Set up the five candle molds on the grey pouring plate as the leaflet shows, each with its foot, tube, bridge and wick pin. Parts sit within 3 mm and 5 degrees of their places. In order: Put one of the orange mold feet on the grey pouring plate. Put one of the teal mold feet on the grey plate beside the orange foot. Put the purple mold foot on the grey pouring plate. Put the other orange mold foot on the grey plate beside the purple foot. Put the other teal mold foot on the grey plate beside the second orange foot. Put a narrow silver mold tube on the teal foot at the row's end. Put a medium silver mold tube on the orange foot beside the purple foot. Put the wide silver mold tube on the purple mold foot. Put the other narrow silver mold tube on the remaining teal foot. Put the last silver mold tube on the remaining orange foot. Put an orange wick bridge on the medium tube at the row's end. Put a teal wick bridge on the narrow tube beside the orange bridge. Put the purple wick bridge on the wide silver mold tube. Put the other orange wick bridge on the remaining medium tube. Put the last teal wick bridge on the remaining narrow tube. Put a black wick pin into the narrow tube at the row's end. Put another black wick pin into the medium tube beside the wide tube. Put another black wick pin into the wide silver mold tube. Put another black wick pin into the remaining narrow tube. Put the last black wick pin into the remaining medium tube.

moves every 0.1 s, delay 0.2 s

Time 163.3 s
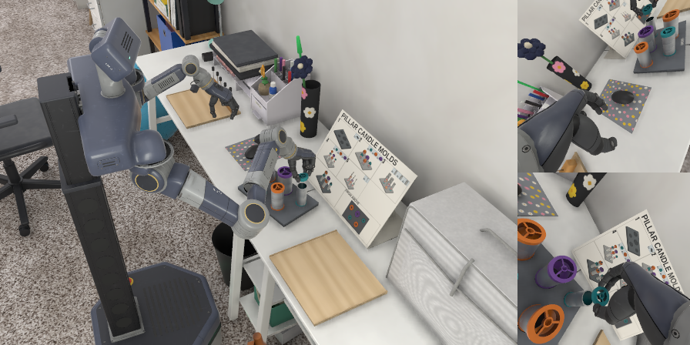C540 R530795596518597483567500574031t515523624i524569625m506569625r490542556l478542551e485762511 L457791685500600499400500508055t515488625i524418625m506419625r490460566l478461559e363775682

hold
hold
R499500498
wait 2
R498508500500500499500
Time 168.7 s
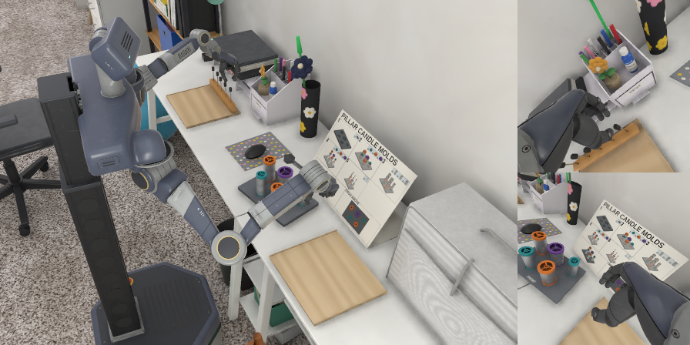C540 R535781555480597516564500577048t515515624i524578625m507579625r490540566l478540559e471763485 L461789753500600500408500462022t515472624i524435626m506434625r490460566l478461559e380756695

L499520500
L500519499
L499517499
L499513499
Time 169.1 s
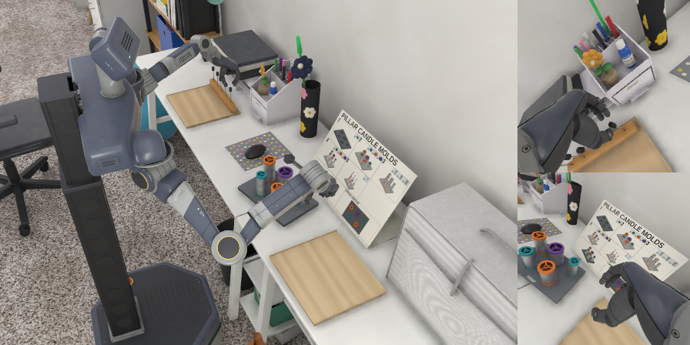C540 R535781555480597516564500577048t515515624i524578625m507579625r490540566l478540559e471763486 L461797753500600500408500462022t515472624i524435626m506434625r490460566l478461559e380760694

L499507499
hold
hold
Lt500496500i500505500m500504500
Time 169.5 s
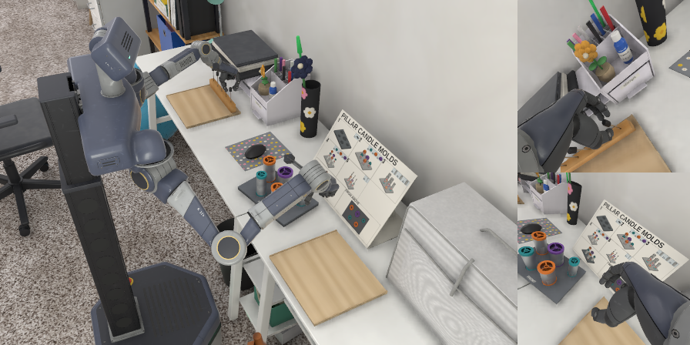C540 R535781555480597516564500577048t515515624i524578625m507579625r490540566l478540559e471763485 L461801753500600500408500462022t515472624i524435626m506434625r490460566l478461559e380762693

Lt500495500i500506500m500505500
Li500506500m500505500
L499499500500501500500t500496500i500506500m500505500
Lt500496500i500506500m500505500
L500499499t500496500i500506500m500505500
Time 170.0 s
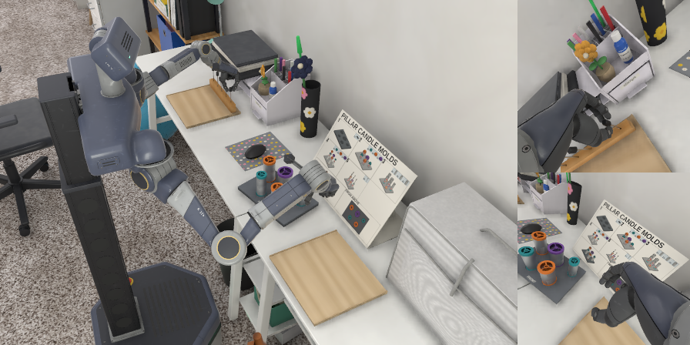C540 R535781555480597516564500577048t515515624i524578625m507579625r490540566l478540559e471763486 L461801753500600500407500462010t515467624i524442626m506440625r490460566l478461559e380762693

Lt500501500i500506499
L499499499500501500500t500496499i499503499m500502499e499496502
Lt501490497i499503498m500503498r500499498l501499498
Lt501487496r500500497
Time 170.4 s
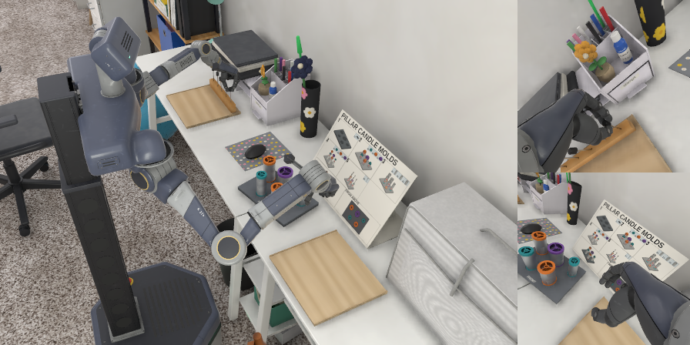C540 R535781555480597516564500577048t515515624i524578625m507579625r490540566l478540559e471763485 L461801753500600500407500463006t515467625i524448626m506444626r490460566l478461559e380761693

Lt501491497i499502499r500500497l501500497
L500498499t501493498i499503499r500500497l500500497
L500490499m499505498r500500497
L499481499r500500497l500500498
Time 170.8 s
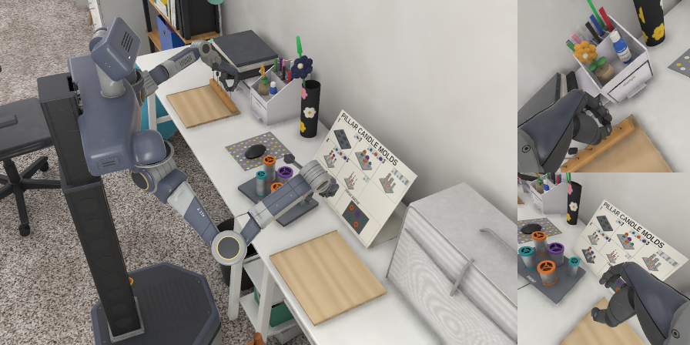C540 R535781555480597516564500577048t515515624i524578625m507579626r490540566l478540559e471763485 L461801753500600500407500463005t515464624i524446626m507443626r490460562l479461556e380761694

L499474499r500500497l501499498
L500471497500502499500
L504473488500505500500m500504498r500499498l500499498
L509476478500507500500
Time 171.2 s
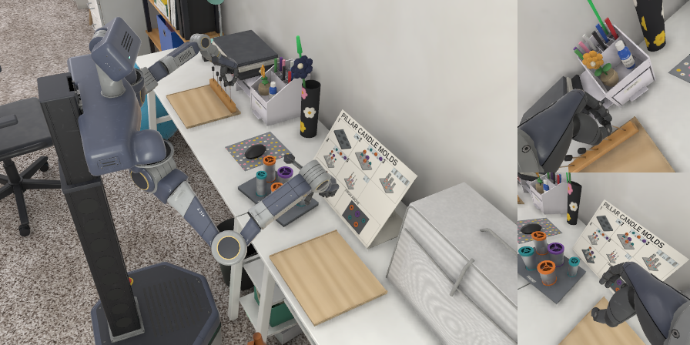C540 R535781555480597516564500577048t515515624i524578625m507579625r490540566l478540559e471763485 L461791753500600500407500464005t515464624i524446626m506443625r490460559l479460553e380757695

L515484464500509500500e500499501
L519491455500510500500r499499499l500499499e500503499
L520493451500510500500e503505498
L521494450499510500500t500492498r500499499e507505498
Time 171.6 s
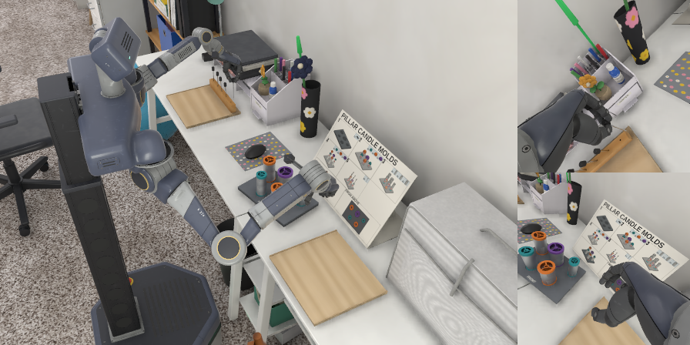C540 R535781555480597516564500577048t515515624i524578625m507579626r490540566l478540559e472763485 L468784738500600501403500477005t515464624i524446626m506443625r490459558l479459552e379757695

L521494451499511500500t500491497i499504498r500499499e510505498
L520494451500511500500m500505498l500500499e511503499
L520494451500510500500r500499499e513502499
L521494451499510500500m500505497e516500499
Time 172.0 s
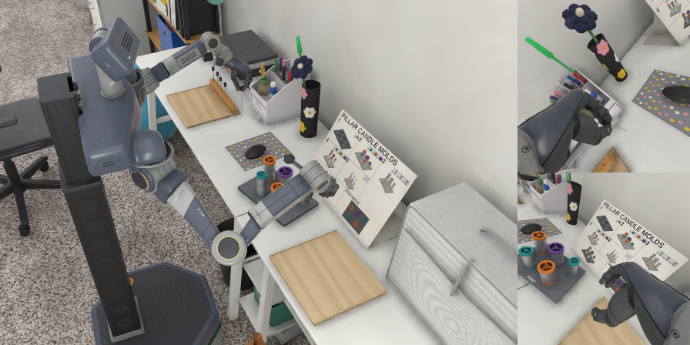C540 R535781555480597516564500577048t515515624i524578625m507579625r490540566l478540559e471763485 L477781717500600501400500493004t515464624i524447625m506443625r490458557l478458551e383758695

L521493451499510500500e518498500
L520493452500510500500e520499499
L520494452500510500500e522499498
L520494452500510500500e524496498
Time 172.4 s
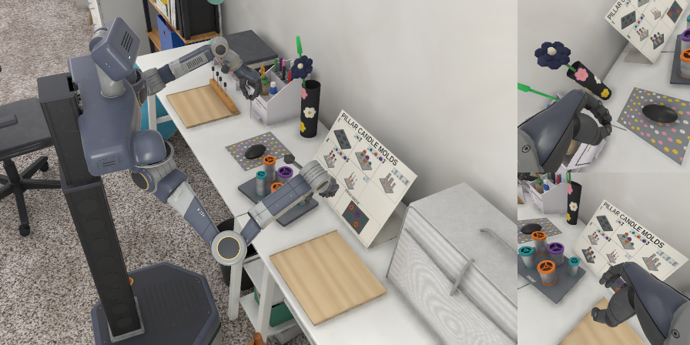C540 R535781555480597516564500577048t515515624i524578625m507579625r490540566l478540559e471763485 L487779695500600500400500508004t515464624i524447625m506443625r490457556l478458551e390758694

L520494451500510500500e526495497
L521493451499510499500e529495495
L521493452499510499500e530494494
L520494452500510500500e531493492
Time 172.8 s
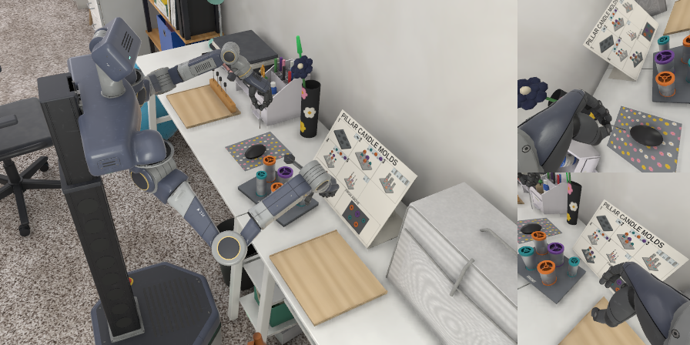C540 R535781555480597516564500577048t515515624i524578625m507579626r490540566l478540559e471763485 L496776673500600500403500524004t515464624i524447625m506443625r490457556l478458551e402756693

L520494452500510500500e533492490
L520494452500510500500e533492488
L520494451500510500500e534491485
L520493451500510499500e534491482
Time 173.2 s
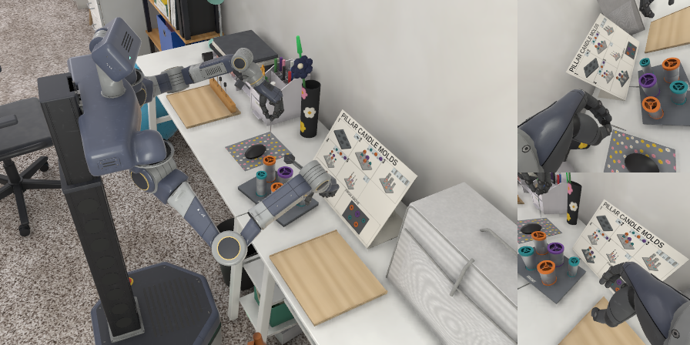C540 R535781555480597516564500577048t515515624i524578625m507579626r490540566l478540559e471763485 L505774654500600500407499537004t515464624i524447625m506443625r490457556l478458551e412753690

L520494452499510499500e533491480
L520494453499510499500
L520494452500510500500
L520493452500510500500
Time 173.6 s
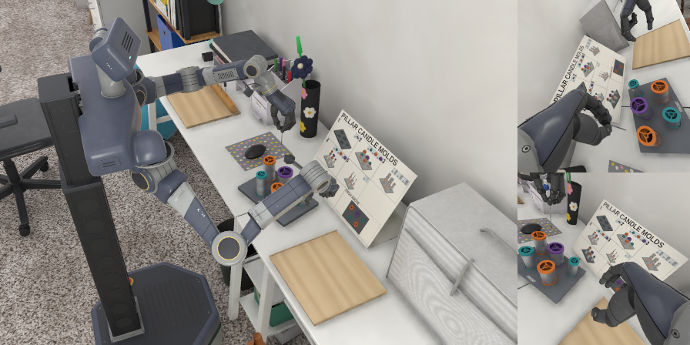C540 R535781555480597516564500577048t515515624i524578625m507579626r490540566l478540559e471763485 L515771630500600500415500552004t515464624i524447625m506443625r490457556l478458551e431748680

L520493452500510499500e530487469
L520494453500510499500t501490497i499504499m500506498e527487467
L518496455499510499500e525489465
L516499460499509499500
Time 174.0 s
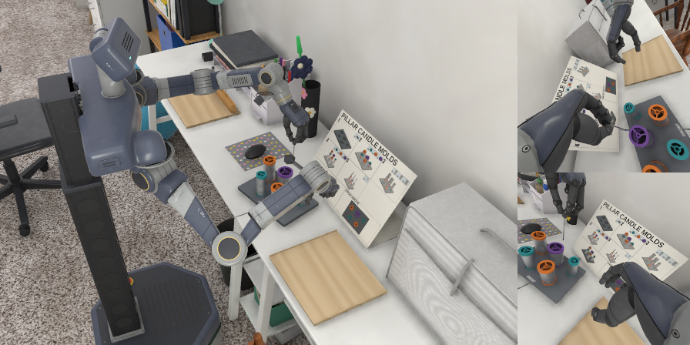C540 R535781555480597516564500577048t515515624i524578625m507579625r490540566l478540559e471763485 L524769611500600500423499564004t515464624i524447625m506443625r490457556l478458551e442744670

L510506475500507499500
L504512489500505499500
L500509498500503500500
hold
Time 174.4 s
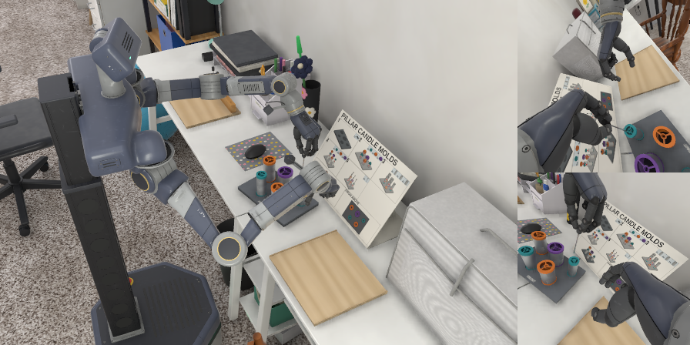C540 R535781554480597516564500577048t515515624i524578625m507579626r490540566l478540559e471763485 L530772596500600500432500573004t515464624i524446625m506443625r490457556l478458551e450742655

L498499501
hold
hold
hold
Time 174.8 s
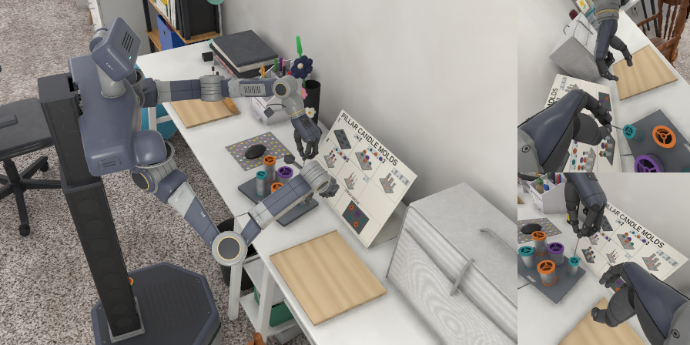C540 R535781555480597516564500577048t515515624i524578625m507579626r490540566l478540559e471763485 L530772596500600500433500574004t515464624i524446625m506443625r490457556l478458551e451742655

L498500502
L498500503
hold
hold
hold
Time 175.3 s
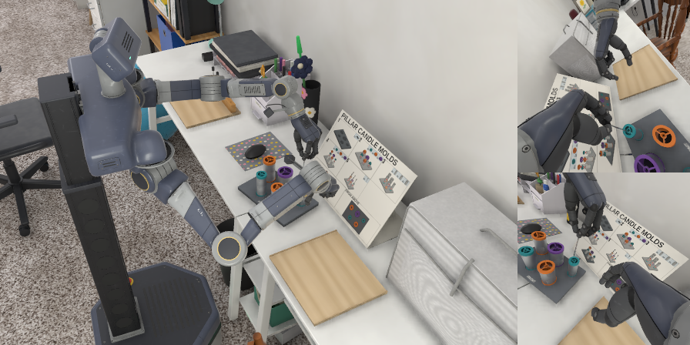C540 R535781555480597516564500577048t515515624i524578625m507579625r490540566l478540559e471763485 L530773596500600500433500574004t515464624i524446625m506443625r490457556l478458551e450742655

Ll501501502
hold
hold
Ll501501501
hold
Lm500505498
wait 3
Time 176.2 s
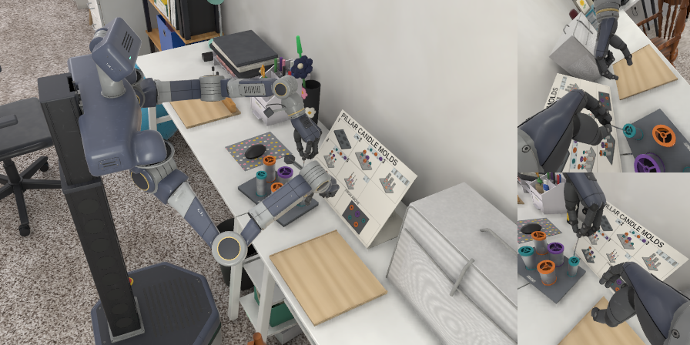C540 R535781555480597516564500577048t515515624i524578625m507579625r490540566l478540559e471763485 L530773597500600500433500574004t515464624i524446625m507443626r490457556l479460553e450742655

L497504500499500497500
L495508498499500494500
L495510498499500494500
L496509499499500496500
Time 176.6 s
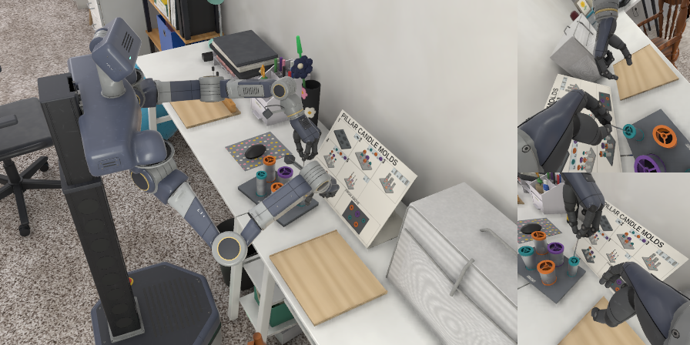C540 R535781554480597516564500577048t515515624i524578625m507579626r490540566l478540559e471763485 L530774596503600500433502574004t515464624i524446625m507443626r490457556l479460553e450743656

L497508500
L498509501
L499512501
L499516501
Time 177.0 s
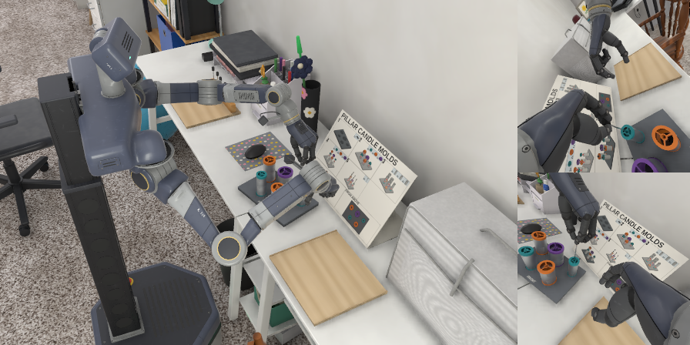C540 R535781555480597516564500577048t515515624i524578625m507579625r490540566l478540559e471763485 L529778596508600499433506574004t515464624i524446625m507443626r490457556l479460553e447748659

L499521500
L499525500e497510499
L499527500
L499525501
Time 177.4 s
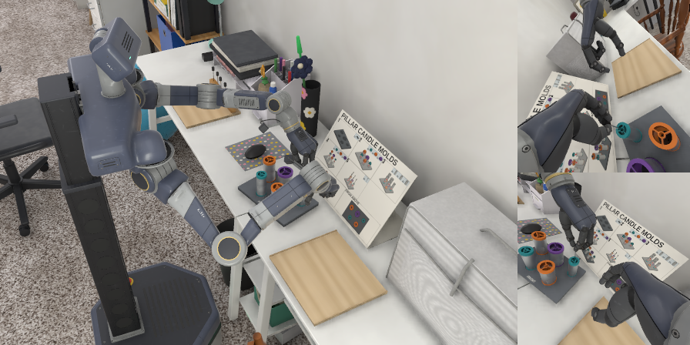C540 R535781555480597516564500577048t515515624i524578625m507579625r490540566l478540559e471763485 L529788595507600499433506574004t515464624i524446625m507443626r490457556l479460553e446753658

L498521500
L498516500
L499512501
L499509501
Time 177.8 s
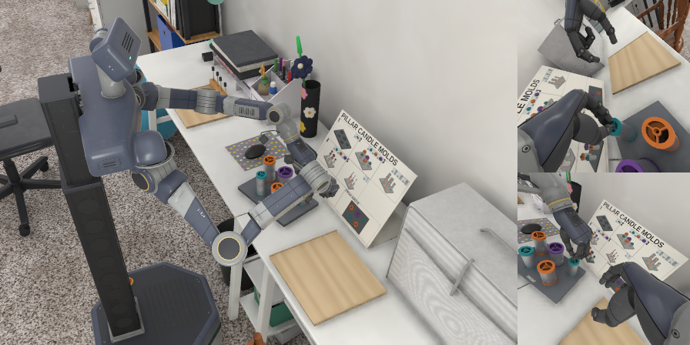C540 R535781555480597516564500577048t515515624i524578625m507579626r490540566l478540559e471763485 L529798595507600499433506574004t515464624i524446625m507443626r490457556l479460553e444758657

hold
hold
hold
hold
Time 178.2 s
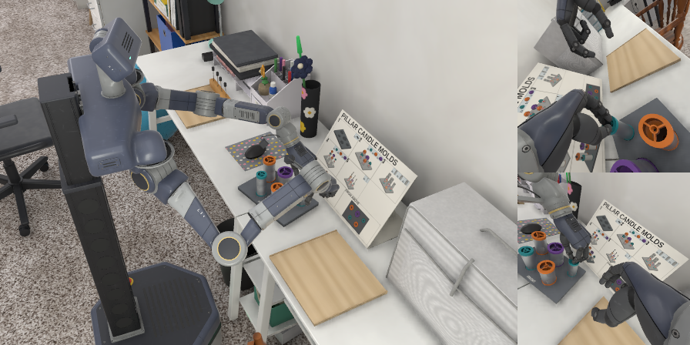C540 R535781555480597516564500577048t515515624i524578625m507579626r490540566l478540559e471763485 L529801596507600499433506574004t515464624i524446625m507442626r490457556l479460553e444759657

Lt501493498i499503499m500504498l500501501
Lt500498500i500501500m500501500
L499499500500499500500t500501500i500499500m500499500l500499500
Lt500502500i500498500m500498500l500499500
Lt500503500i500496500m500497500
L498498501500499500500t500504500i500495500m500496500
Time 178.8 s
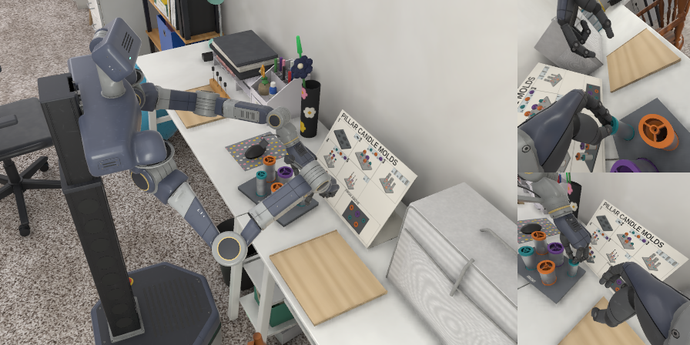C540 R535781555480597516564500577048t515515624i524578625m507579626r490540566l478540559e471763485 L529801595507600499432506574007t515465624i524446626m507441626r490457556l478460553e444759657

L498492501t500509500i500487500m500491500r500502503l500500502
L497484501t500507500i500489500r500503504
L492477500500496501500r500502506l501502503
L484475498500491502500m499499499l501502503e499489511
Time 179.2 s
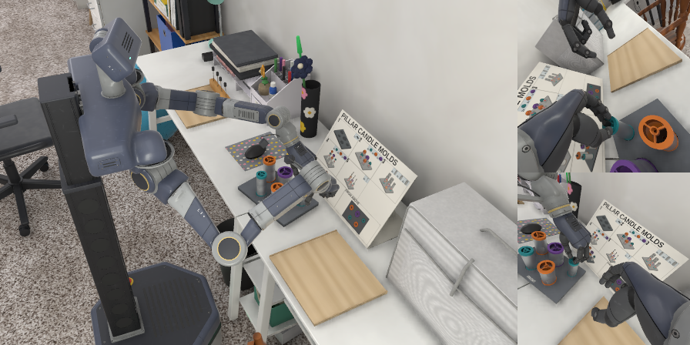C540 R535781555480597516564500577048t515515624i524578625m507579626r490540566l478540559e471763485 L529799595507600499432506573017t515470624i524439626m507436626r490458557l478460553e444759657

L470481495500489502500l501501503e494493516
L460489495500489503500r500500502
L460497495500489503500r500500502
L467503495500490503500r500500502l500500501
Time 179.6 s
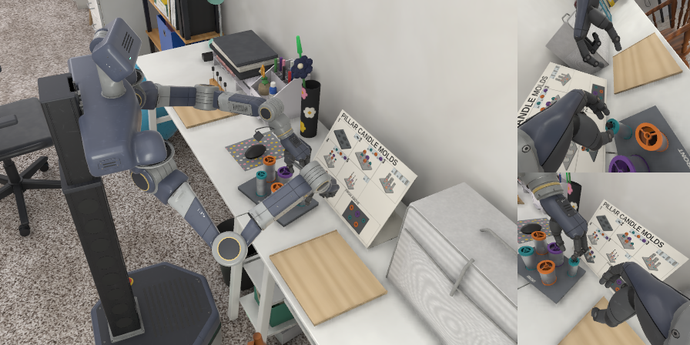C540 R535781554480597516564500577048t515515624i524578625m507579625r490540566l478540559e471763485 L520789594505600500423504563028t515474624i524431626m506432625r490460563l479462558e441756664

L480508497500492503500r500500502
L491511499500495502500l500499501
L497507500500498501500
hold
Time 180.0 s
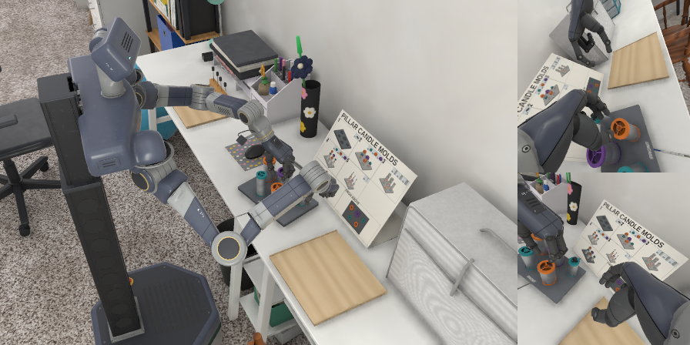C540 R535781555480597516564500577048t515515624i524578625m507579625r490540566l478540559e471763485 L508792592501600500415501552028t515474624i524431626m506432625r490460565l479462559e438759666

hold
hold
L499508500
L499517500
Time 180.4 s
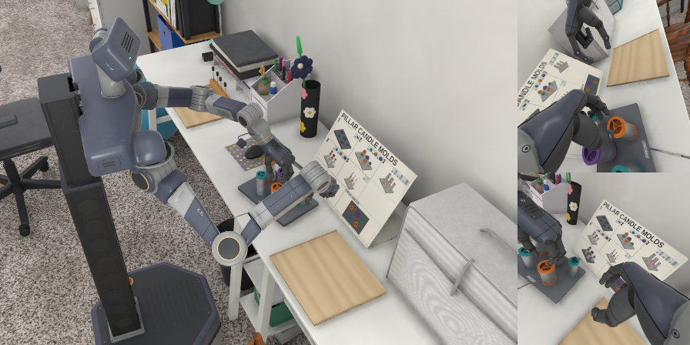C540 R535781555480597516564500577048t515515624i524578625m507579625r490540566l478540559e471763485 L508793592500600500414500551028t515474624i524431626m506432625r490460566l479461559e438760666

L499516500
L500511501500499500500
L499509501e499501500
L499506500
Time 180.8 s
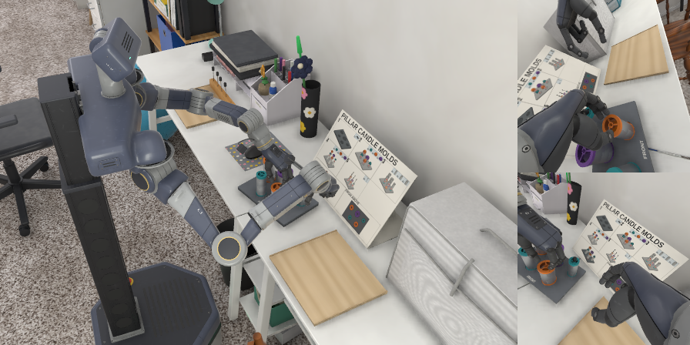C540 R535781555480597516564500577048t515515624i524578625m507579625r490540566l478540559e471763485 L508799592500600500414500551028t515474624i524431626m506432625r490460566l479461559e437763665

L499498501
L499490501
L499482500
L498479500
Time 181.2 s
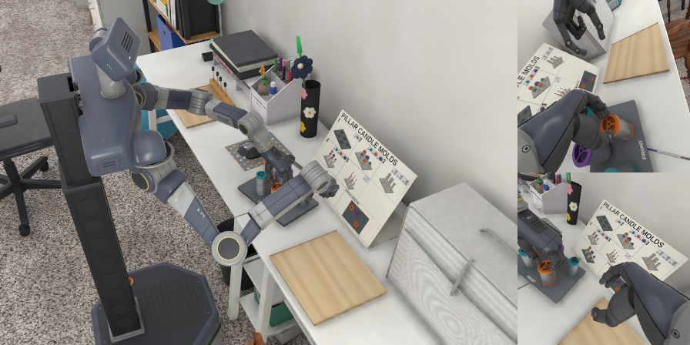C540 R535781555480597516564500577048t515515624i524578625m507579626r490540566l478540559e471763485 L508799592500600500414500551028t515474624i524432626m506432625r490460566l479461559e437762666

L498483500
L499488500
L499493500
hold
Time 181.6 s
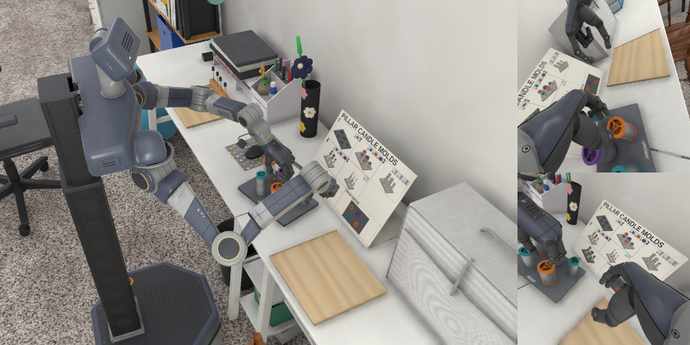C540 R535781555480597516564500577048t515515624i524578625m507579625r490540566l478540559e471763485 L508792592500600500414500551028t515474624i524432626m506432625r490460566l479461559e438760666

hold
hold
B499504497
B497514489
B494528477
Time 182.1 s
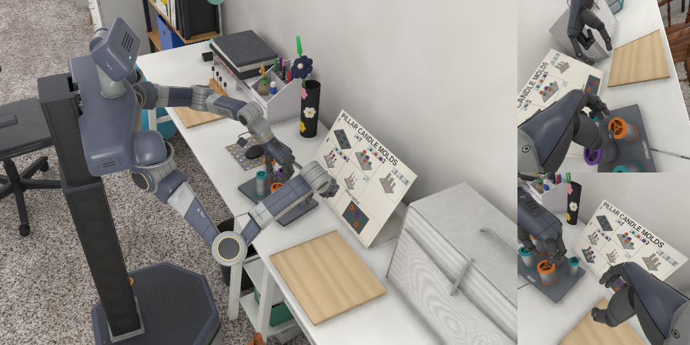C540 R535781554480597516564500577048t515515624i524578625m507579626r490540566l478540559e471763486 L508791592500600501414500551028t515474624i524432626m506432625r490460566l479461559e439759666

B491541467
B490550460
L497499503499500500500 B489555456
B489556455
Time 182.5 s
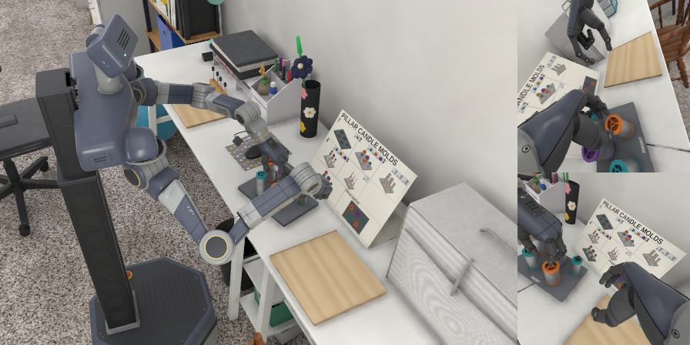C540 R526781554481597518570500572048t515515624i524578625m507579625r490540566l478540559e454763492 L502791594500600501418500558028t515474624i524432626m506432625r490460566l479461559e438759675

B490551458
B491543465
B493531475
L500500498 B496517486
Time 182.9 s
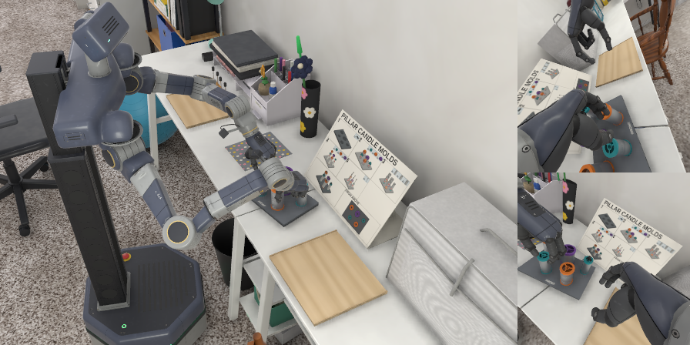C540 R510781557484597520579500562048t515515624i524578625m507579626r490540566l478540559e432763504 L492791600500600500427500568028t515474624i524432626m506432625r490460566l479461559e440759687

hold
hold
hold
hold
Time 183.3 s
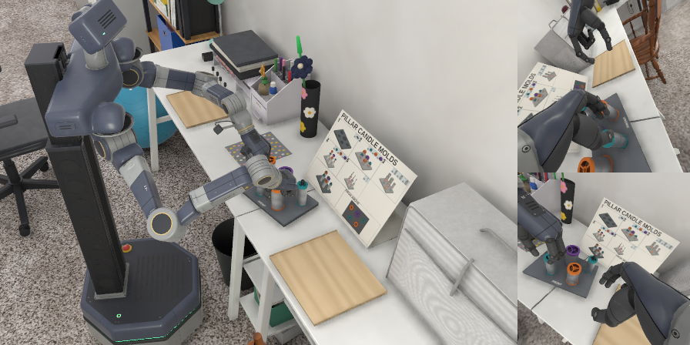C540 R506781558485597520581500559048t515515624i524578625m507579625r490540566l478540559e427763507 L489791601500600500429500571028t515474624i524432626m506432625r490460566l479461559e440759689

hold
hold
hold
hold
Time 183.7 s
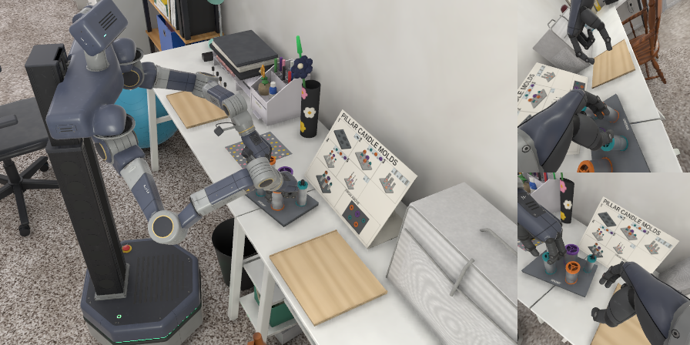C540 R506781557485597521581500559048t515515624i524578625m507579626r490540566l478540559e428763506 L489791600500600500429500571028t515474624i524432626m506432625r490460566l479461559e440759689

L497499510500498500500t500497500i500503500m500503500
L494498522500497500500m500501500
L492498535500495500500t501492498i499505499m500503499r500500498l500500498
L490498544500493500500t500499500i500502500m501500500r499500500l501500500e479507531
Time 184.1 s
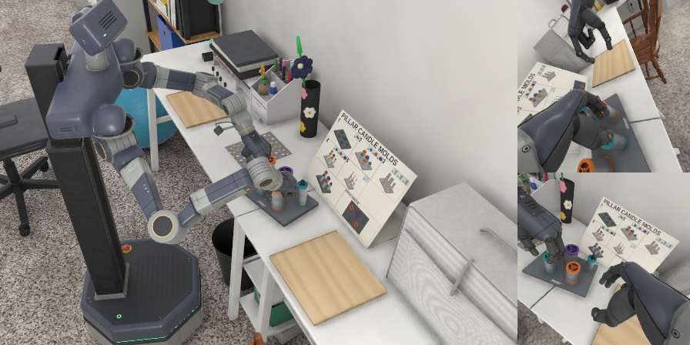C540 R506781557485597521581500559048t515515624i524578625m507579625r490540566l478540559e428763506 L489791602500600500428500570027t515474624i524432626m506432625r490460566l479461559e440759690

L489497549500492500500t500496499i500503499m500502499r500500499e475506534
L488497551500492500500t500502501i500499500m500499501r500500501l500500501e471507533
L488498551500492500500t500502501m500501501r500500501e469507531
L488498551500492500500e467506528
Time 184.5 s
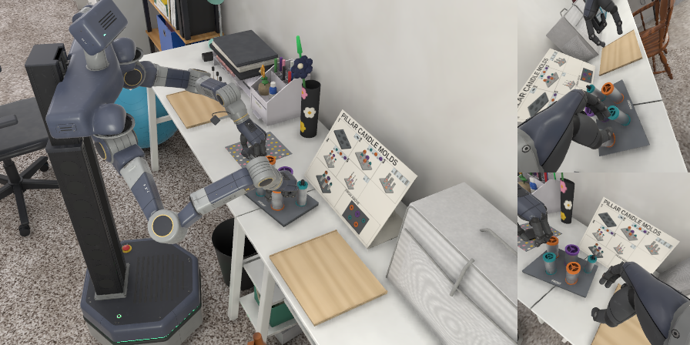C540 R506781558485597521581500559048t515515624i524578625m507579625r490540566l478540559e428763506 L485790623500600500421500561018t515469624i524437625m506435624r490460565l479461559e427764707

L488497551501492501500m500501500
L488497551501492501500
L488498551500491500500
L489498551500491500500e462503518
